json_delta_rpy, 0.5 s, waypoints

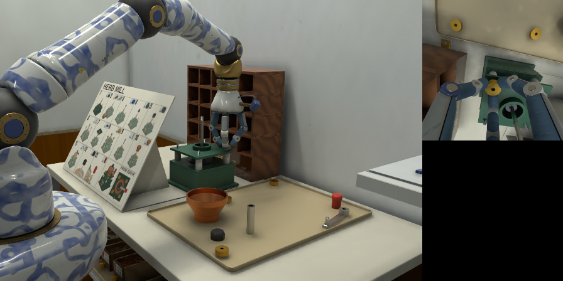R 641 159 941, 0 -1 -100, -96 28 0, 18, tips 0 -16 145, 16 8 145, -15 10 145. Base. Camera -52 -717 1219, 57 79 -23, 81 -59 1

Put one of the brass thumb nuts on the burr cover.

{"arm": {"position": {"x": -0.1, "y": -0.1, "z": -0.3}, "rotation": {"roll": 0.3, "pitch": -0.6, "yaw": -66.9}, "grip": 0.02, "thumb": {"thumb_x": 0.0, "thumb_y": 23.2, "thumb_z": -13.3}, "index": {"index_x": -31.1, "index_y": -16.3, "index_z": -23.5}, "middle": {"middle_x": 27.9, "middle_y": -18.5, "middle_z": -21.0}}, "base": {"forward": 0.0, "left": 0.1, "turn_left": 0.0}}
